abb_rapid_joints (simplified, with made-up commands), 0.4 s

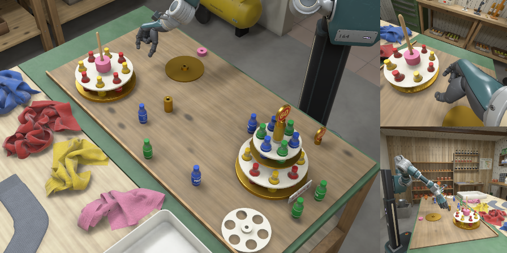R joints 45 134 -91 108 -127 45 -34, 106 -730 125, 34 -27 -90, -63 -78 0, 33, tips 15 13 124, 15 79 126, 6 44 74, -10 40 66, -21 39 60. Torso joints 619. Base. Camera 1447 -408 1193, -67 -7 -74, -11 99 0
MoveAbsJ [44.8,134.1,-90.9,107.8,-127.2,45.2,-34.0], v10, fine, tool0;
g_MoveTo 33.3;
Set_thumb [14.8,13.2,124.5];
Set_index [14.8,79.1,125.9];
Set_middle [6.0,43.8,74.0];
Set_ring [-9.7,40.4,65.8];
Set_little [-20.9,39.5,59.9];
Set_torso [618.8];
Set_base [0.0,0.0,0.0];

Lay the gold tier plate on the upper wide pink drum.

MoveAbsJ [45.0,135.7,-91.7,125.7,-129.2,65.3,-10.7], v300, fine, tool0;
g_MoveTo 27.8;
Set_thumb [14.8,15.8,124.5];
Set_index [15.3,75.3,125.4];
Set_middle [6.0,43.9,74.1];
Set_ring [-9.8,39.6,65.2];
Set_little [-20.9,39.5,58.9];
